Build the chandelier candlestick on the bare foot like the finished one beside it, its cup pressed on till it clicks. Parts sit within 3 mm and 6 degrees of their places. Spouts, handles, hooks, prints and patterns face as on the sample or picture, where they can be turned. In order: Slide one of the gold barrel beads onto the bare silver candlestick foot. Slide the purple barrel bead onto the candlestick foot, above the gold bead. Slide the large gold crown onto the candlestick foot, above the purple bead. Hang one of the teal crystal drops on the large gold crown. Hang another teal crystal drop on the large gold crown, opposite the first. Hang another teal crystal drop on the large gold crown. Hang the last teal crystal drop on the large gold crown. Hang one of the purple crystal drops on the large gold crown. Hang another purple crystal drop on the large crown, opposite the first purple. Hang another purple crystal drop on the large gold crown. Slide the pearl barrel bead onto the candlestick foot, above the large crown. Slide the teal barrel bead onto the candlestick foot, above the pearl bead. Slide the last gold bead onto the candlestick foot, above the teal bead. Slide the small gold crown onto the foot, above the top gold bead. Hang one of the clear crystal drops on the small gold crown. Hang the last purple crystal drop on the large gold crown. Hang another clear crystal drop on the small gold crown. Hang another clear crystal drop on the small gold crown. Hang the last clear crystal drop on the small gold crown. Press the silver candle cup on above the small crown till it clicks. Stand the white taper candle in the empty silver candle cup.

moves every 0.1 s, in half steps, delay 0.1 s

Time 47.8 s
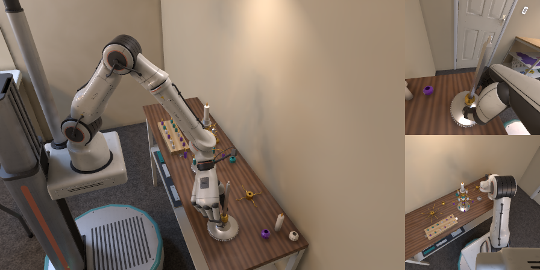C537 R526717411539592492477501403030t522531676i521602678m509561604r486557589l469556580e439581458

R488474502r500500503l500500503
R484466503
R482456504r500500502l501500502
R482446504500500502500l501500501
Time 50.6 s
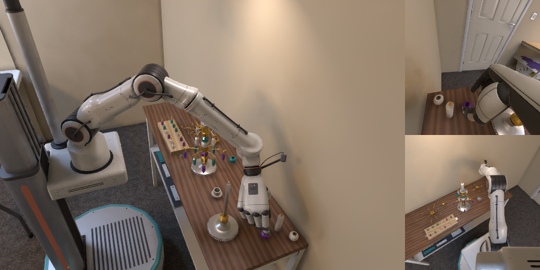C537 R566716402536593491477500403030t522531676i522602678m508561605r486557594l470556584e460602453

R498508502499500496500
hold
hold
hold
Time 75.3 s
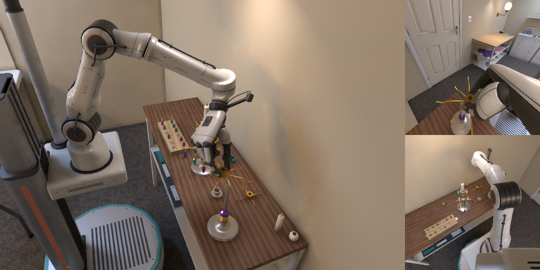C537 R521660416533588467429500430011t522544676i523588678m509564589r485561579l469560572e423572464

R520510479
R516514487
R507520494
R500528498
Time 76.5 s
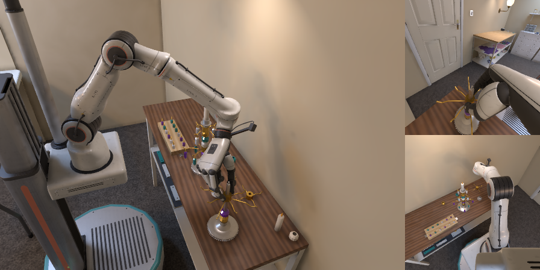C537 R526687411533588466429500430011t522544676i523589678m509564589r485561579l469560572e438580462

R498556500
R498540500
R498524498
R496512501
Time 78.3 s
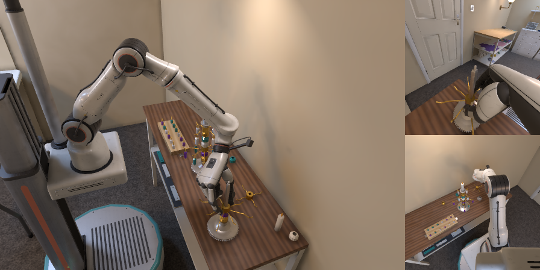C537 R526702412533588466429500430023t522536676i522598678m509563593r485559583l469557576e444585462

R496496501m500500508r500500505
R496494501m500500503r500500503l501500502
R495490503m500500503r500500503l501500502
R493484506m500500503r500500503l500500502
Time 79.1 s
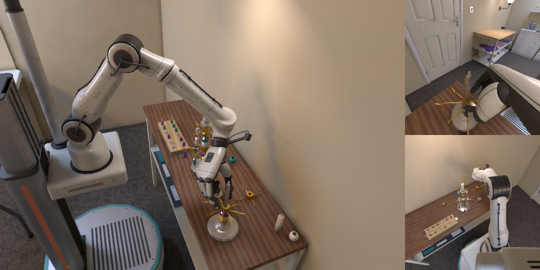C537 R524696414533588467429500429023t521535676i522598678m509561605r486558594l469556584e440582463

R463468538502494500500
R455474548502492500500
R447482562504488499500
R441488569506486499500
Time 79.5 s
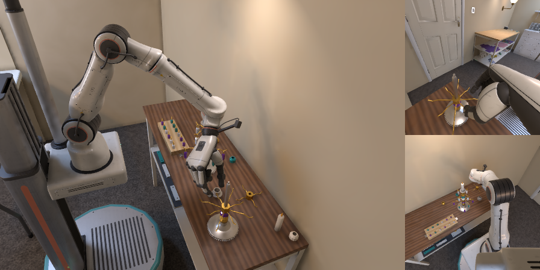C537 R516690423536588470433502426023t521535676i522598678m509561605r486557594l470555585e430575465

R435492579506484499500
R432496586504484499500
R433502591504484501500
R434506597507484503500
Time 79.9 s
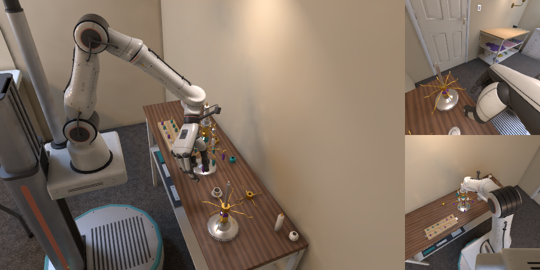C537 R502689442541588477443505418023t521535676i522598678m509561605r486557594l470555585e415569469

R436508603507482503500
R438510607505484503500
R443512610505484505500
R448512615506484507500
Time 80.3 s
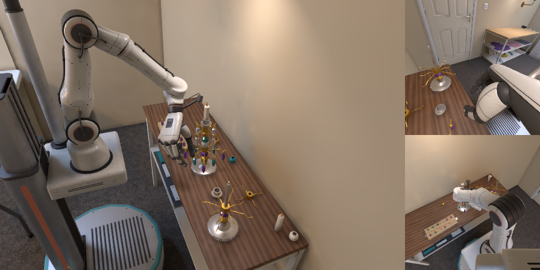C537 R489691465542589484453506412023t521535676i522598678m509561605r486557594l470555585e404567471

R453514618504486507500
R458516621504488507500
R462516624504488507500
R468516623504488507500
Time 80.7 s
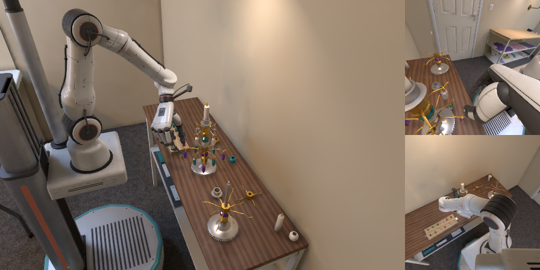C537 R478694491540591488462505408023t521535676i522598678m509561605r486557594l470555585e404567477

R469516627504488509500
R471516626504488509500
R474516624502490510500
R474518624502490510500
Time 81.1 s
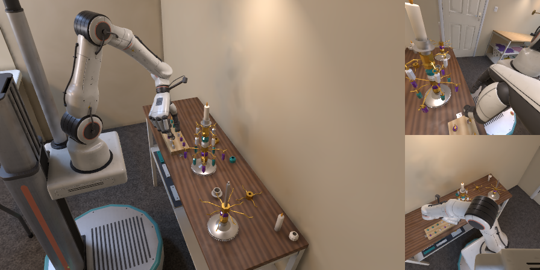C537 R471697518536593491469503405023t521535676i522598678m509561605r486557594l470555585e408571490

R476518623502490508500
R478518621502490508500
R479518617502490508500
R480520612502490508500
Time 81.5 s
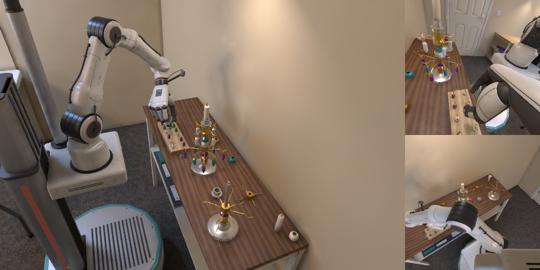C537 R466701545531595492475500403023t521535676i522598678m509561605r486557594l470555585e411580507

R481520608502492508500
R482520600501492506500
R484522591501492506500
R486524580501494506500
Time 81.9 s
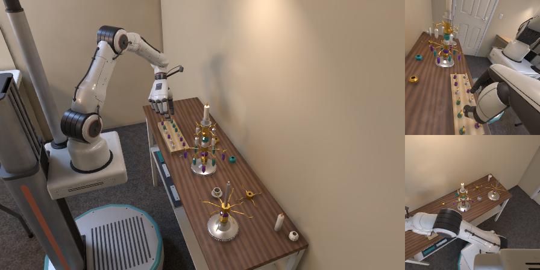C537 R461705568526596492480497402023t521535676i522598678m509561605r486557594l470555585e413592522

R491522565501494504500
R492520553
R495516534502496502500
R497510517
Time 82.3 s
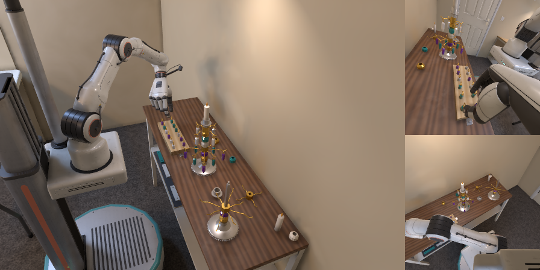C537 R458710581524597492483496402023t521535676i522598678m509561605r486557594l470555585e413603532

R499504506
hold
R500498500
hold
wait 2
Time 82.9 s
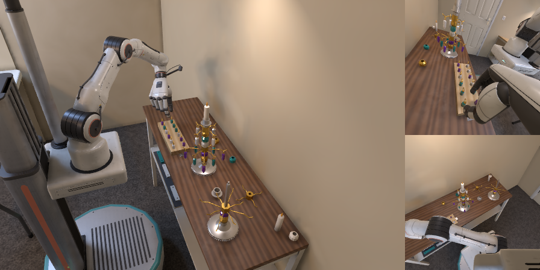C537 R458711583524597493484496401023t521535676i522598678m509561605r486557594l470555585e413605534

hold
hold
R501498496
hold
R499498496
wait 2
Rt509507501i506493500m499496493r500498492l501499493
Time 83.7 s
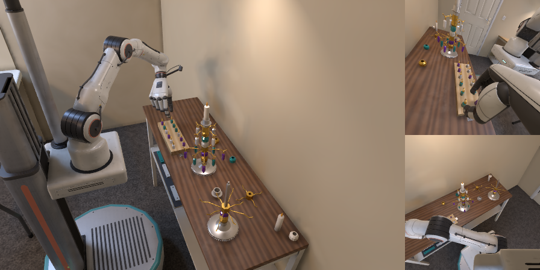C537 R458711583524597493484497401023t521535676i522598678m509561605r486557594l470555585e413605534

Rm499498490
Rt507506501i505495500m499498490r500498493l501499494
Ri503498500m499498492r500498495
Rm500498495
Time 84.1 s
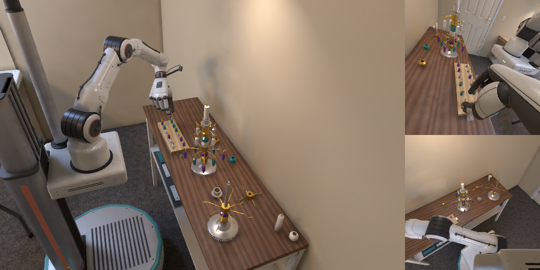C537 R458711583524597493484496401012t530542677i528592678m508559595r486555586l470554578e413605534

hold
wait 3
R500500498
R500506498
R499516496
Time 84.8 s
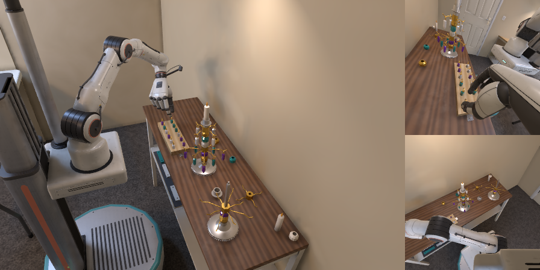C537 R458711583524597493484496401011t530542677i530591678m508557591r486554584l470554577e413605534

R497526496
R497534496
R498538498
R500534498
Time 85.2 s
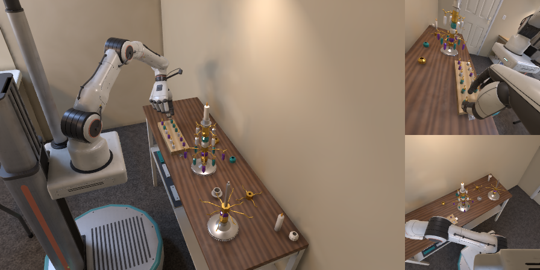C537 R458717582524597493484496401011t530542677i530591678m508557591r486554584l470554577e413608535

R500526498
R499514496
R500506498
hold
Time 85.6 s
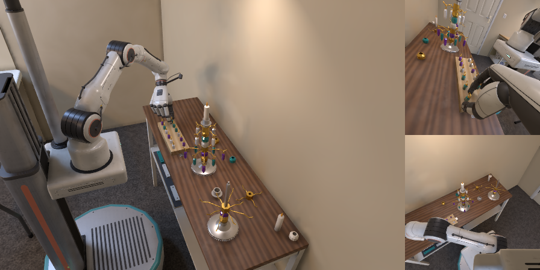C537 R458723582524597492484496401011t530542677i530591678m508557591r486554584l470554577e414611537

hold
hold
Rt500509500i500491500
hold
hold
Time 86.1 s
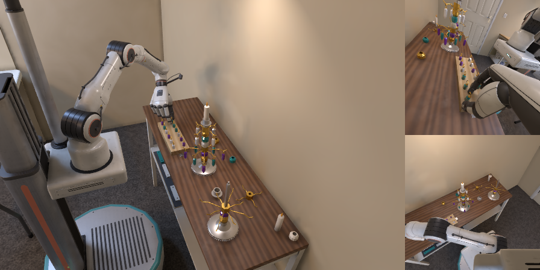C537 R458723582524597493484496401005t530546678i530587679m508557591r486554584l470554577e414611537

hold
Rt499502499
Rt499503499i500498499
Rt499503498i501497498
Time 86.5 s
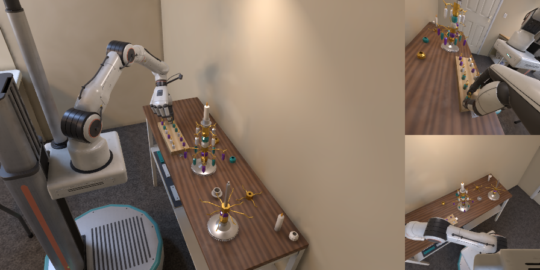C537 R458723582524597493484496401000t529550677i530583679m508557591r486554584l470554577e414611537

Rt499503498
Ri500496498
Rt500503499
hold
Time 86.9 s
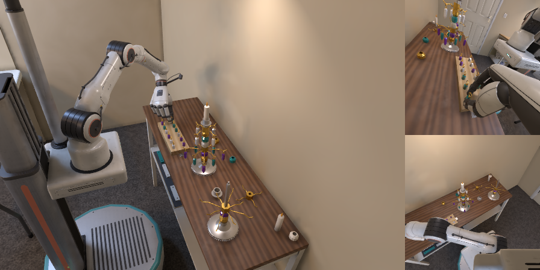C537 R458723582524597493484496401000t528551676i531582677m508557591r486554584l470554577e414611537

hold
R498494498
R498490498
R499484496
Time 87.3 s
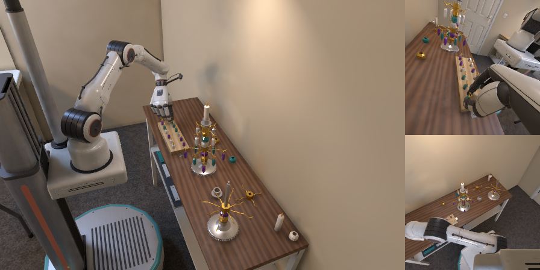C537 R458723583524597493484496401000t528550676i530582677m508557591r486554584l470554577e414611537

R499478496
R500470498
R500466498
R496462489500504502500
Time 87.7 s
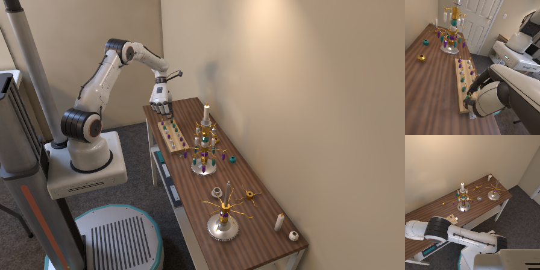C537 R458718582524597493484497401000t528550676i530582677m508557591r486554584l470554577e414608536

R492458479502508502500
R491458465504510501500
R490460451506514501500
R491464437507520503500
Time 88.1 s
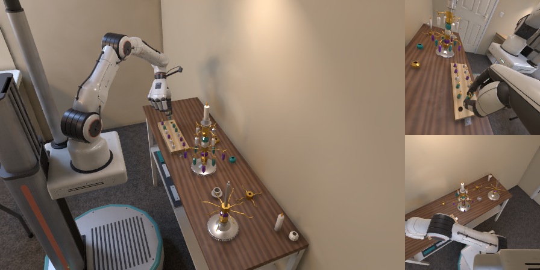C537 R457710577522597494479499402000t528550676i530582677m508557591r486554584l470554577e413601531

R495466426507524503500
R501470414509526502500
R505474405509528502500
R511478396508530500500
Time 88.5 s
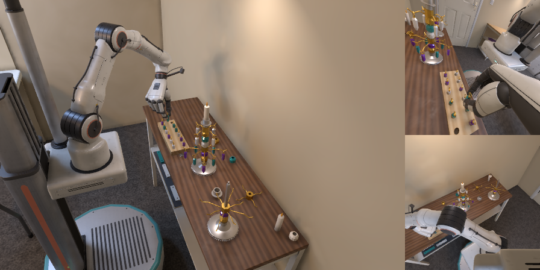C537 R456703561521598498462506408000t528550676i530582677m508557591r486554584l470554577e413588517

R514480391508530500500
R518482388508530500500
R521484385510532498500
R525488383510534498500
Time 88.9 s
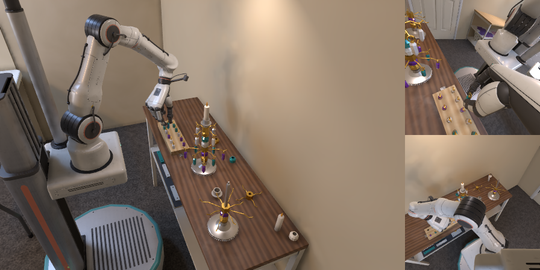C537 R460700537521598501442513420000t528550676i530582677m508557591r486554584l470554577e413576500

R527490382508532498500
R531492381507532496500
R535494381507534494500
R539496382505534495500
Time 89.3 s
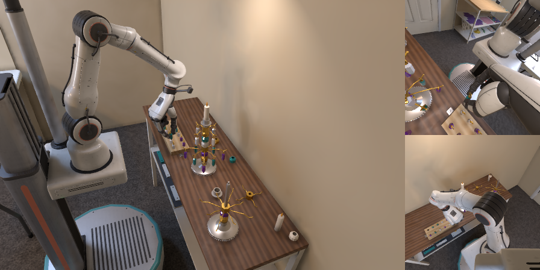C537 R466698512524597504425521438000t528550676i530582677m508557591r486554584l470554577e410570483

R544498387505532495500
R551502389505532495500
R555504393505532495500
R562506395503530495500
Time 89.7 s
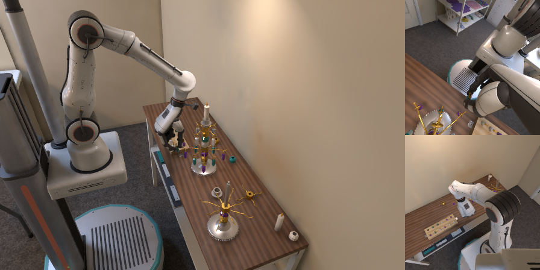C537 R476698488528596503413527459000t528551676i530582677m508557591r486554584l470554577e408568473

R567508398501530496500
R572510402501532496500
R575512407501530496500
R576514411501528496500
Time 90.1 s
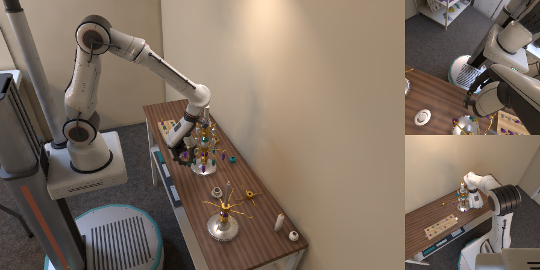C537 R491700466530595500406530482000t528551676i530582677m508557591r486554584l470554577e417570468

R574516415501528496500
R573516420501528496500
R571514426500526498500
R562512434500522498500
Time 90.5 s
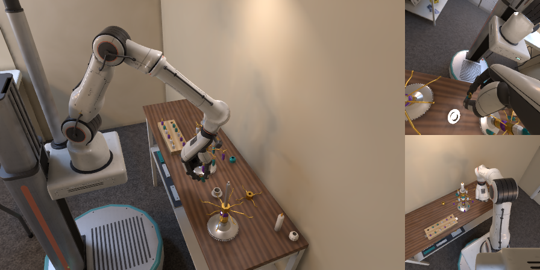C537 R507703448531595496405531502000t528551676i530582677m508557591r486554584l470554577e431576462

R556512444501518496500
R544510454501516496500
R534508464500512498500
R520504479500506498500
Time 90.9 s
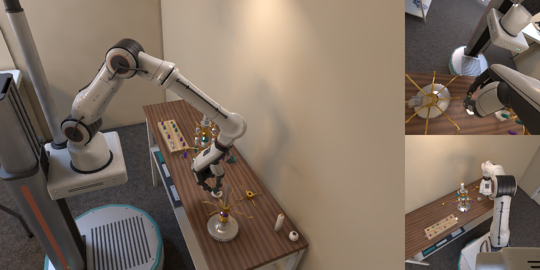C537 R518706436530595493406531516000t528551676i530582677m508557591r486554584l470554577e441583455

R510502490500504498500
hold
R500498500498500498500
hold
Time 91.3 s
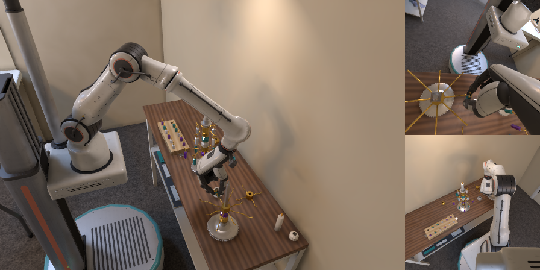C537 R520706434530595492407531518000t528551676i530582677m508557591r486554584l470554577e444585454

R498498500
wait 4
R496498503
hold
hold
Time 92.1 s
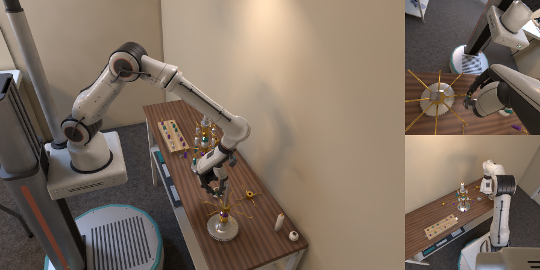C537 R520706434531595491407532518000t528551676i530582677m508557591r486554584l470554577e444585454

hold
hold
R497500496
R498502492500496498500
R501502485
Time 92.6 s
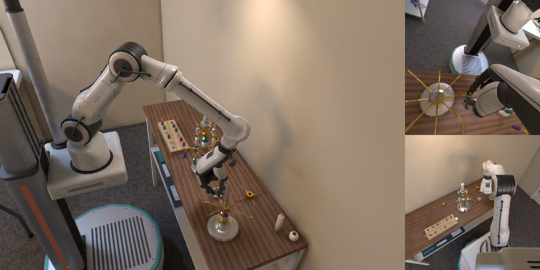C537 R520707434531595491407532518000t528551676i530582677m508557591r486554584l470554577e444585454

R503504483500496498500
R504506481500496498500
R505510483
R503510485
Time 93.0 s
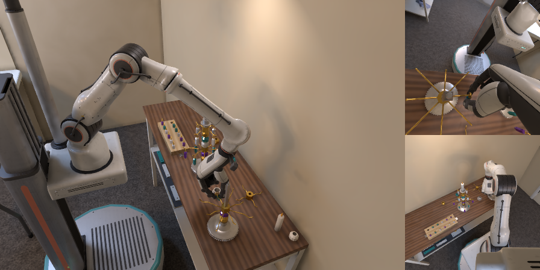C537 R521708430532594492407533514000t528550676i530582677m508557591r486554584l470554577e444586453

R502508489
R501504494
R499504496
hold
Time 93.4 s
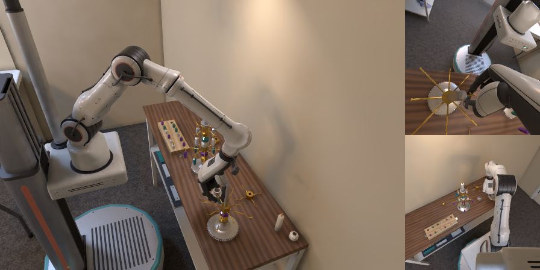C537 R522710428532594492407533514000t528551676i530582677m508557591r486554584l470554577e446587452

R498498500500500498500
hold
hold
hold
Rt502491502i499509500
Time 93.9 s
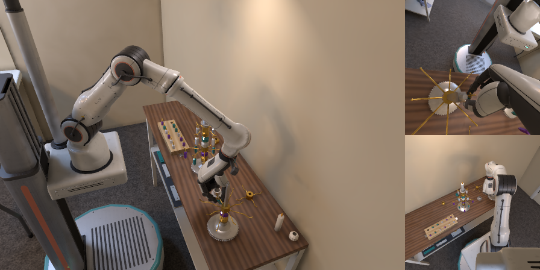C537 R522710428533594492407534514000t528551676i530582677m508557591r486554584l470554577e446587451

Rt504486502i498509500
Rt504483502i497509500
Rt501497500i500509499
Rt498506499i502511500
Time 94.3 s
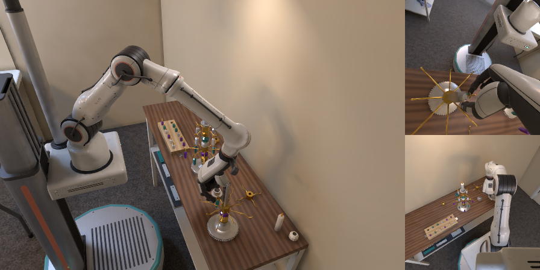C537 R522710428533594492407534514015t532538678i528591677m508557591r486554584l470554577e446587451

Rt497509499i502508501
Rt498506499
hold
hold
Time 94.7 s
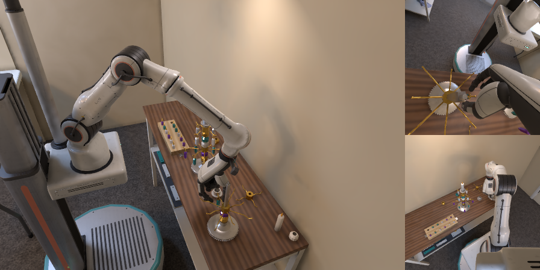C537 R522710428533594492407534514014t530544677i530601678m508557591r486554584l470554577e446587451

R498498502
R499498504
R500496510
R499494516
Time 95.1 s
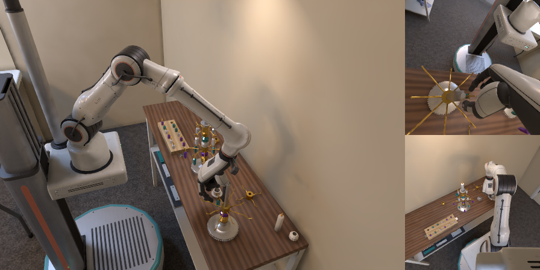C537 R522710428533594492407534514012t530545677i530601678m508557591r486554584l470554577e446587452

R499492523
R497492527
R488490533500496500500
R476488542498492500500
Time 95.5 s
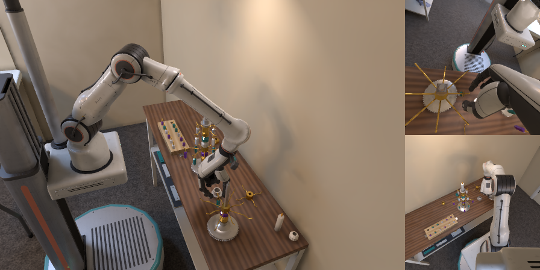C537 R522709434533594492407534514012t530545677i530601678m508557591r486554584l470554577e445586454

R461486549498490498500
R446484556498486498500
R433482561496480499500
R426482566496476501500
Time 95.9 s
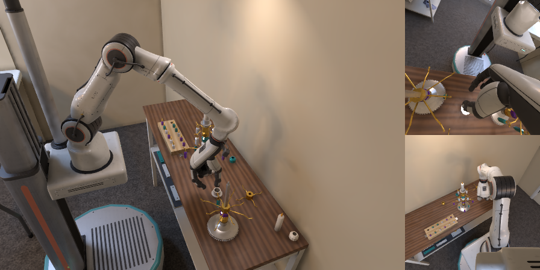C537 R513706445535593493406535504012t530545677i530601678m508557591r486554584l470554577e438580459

R417482572496474501500
R413482575496472501500
R415480581496470501500
R417480584496470503500
